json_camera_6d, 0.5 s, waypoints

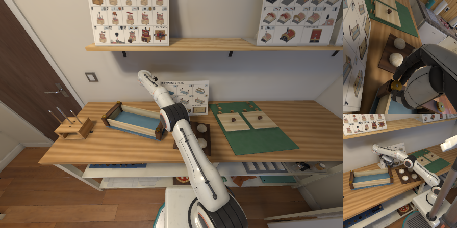R -40 -25 894, 1 71 70, 92 27 -29, 23, tips 20 44 177, 33 88 178, 9 88 178, -15 61 80, -32 60 72. Base. Head 0 44. Camera 1615, 0 -72 -70
{"arm": {"position": [-0.040, -0.025, 0.894], "rotation": [0.397, -0.645, 0.653, 0.918, 0.272, -0.289], "gripper": 0.023, "thumb": [0.020, 0.044, 0.177], "index": [0.033, 0.088, 0.178], "middle": [0.009, 0.088, 0.178], "ring": [-0.015, 0.061, 0.080], "little": [-0.032, 0.060, 0.072]}, "base": [0.000, 0.000, 0.000], "head": [0.001, 0.767]}

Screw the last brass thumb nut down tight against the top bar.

{"arm": {"position": [-0.041, -0.030, 0.888], "rotation": [0.014, -0.698, 0.716, 1.000, 0.009, -0.011], "gripper": 0.029, "thumb": [0.021, 0.041, 0.177], "index": [0.033, 0.091, 0.178], "middle": [0.009, 0.092, 0.178], "ring": [-0.015, 0.059, 0.085], "little": [-0.031, 0.058, 0.077]}, "base": [0.000, 0.000, 0.000], "head": [0.002, 0.767]}
